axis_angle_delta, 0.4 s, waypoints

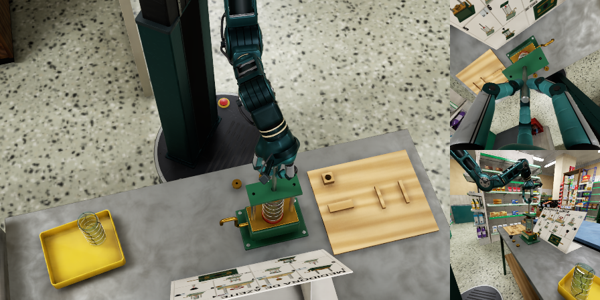R 372 -406 327, 0 -3 -100, -91 42 -1, 5, tips 0 -11 152, 10 6 152, -8 5 151. Base. Camera 599 -1050 1668, -23 42 -88, 90 42 -4

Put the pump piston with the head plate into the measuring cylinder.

position: 0.0 0.0 -3.0; rotation: -0.96 -0.18 0.21 0.1; gripper: 2.1; thumb: 0.1 2.5 -1.6; index: -2.8 -2.1 -2.4; middle: 2.5 -1.5 -2.0
base: 0.0 0.0 0.0
